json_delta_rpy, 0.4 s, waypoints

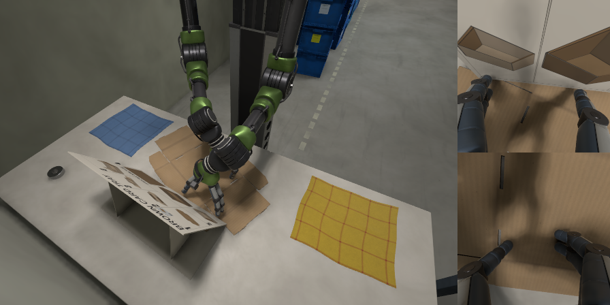R 432 169 20, 1 0 -100, -1 -100 0, 66, tips 0 -42 145, 12 41 146, -12 41 146. L 585 191 46, 38 0 -93, 4 -100 2, 126, tips 0 75 146, 12 -74 147, -12 -74 147. Base. Camera 818 469 693, -54 -37 -76, -55 83 -2

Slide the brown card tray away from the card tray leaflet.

{"right": {"position": {"x": -1.8, "y": -3.4, "z": -13.5}, "rotation": {"roll": -0.5, "pitch": 0.4, "yaw": 0.2}, "grip": 0.55, "thumb": {"thumb_x": 0.0, "thumb_y": -1.9, "thumb_z": 0.4}, "index": {"index_x": 0.0, "index_y": 0.4, "index_z": 1.1}, "middle": {"middle_x": 0.0, "middle_y": 1.1, "middle_z": 1.0}}, "left": {"position": {"x": 8.6, "y": -1.0, "z": 0.2}, "rotation": {"roll": -0.1, "pitch": 0.1, "yaw": 0.0}, "thumb": {"thumb_x": 0.0, "thumb_y": -0.1, "thumb_z": 0.1}, "index": {"index_x": 0.0, "index_y": -0.4, "index_z": 0.0}}, "base": {"forward": 0.1, "left": 0.0, "turn_left": 0.0}}
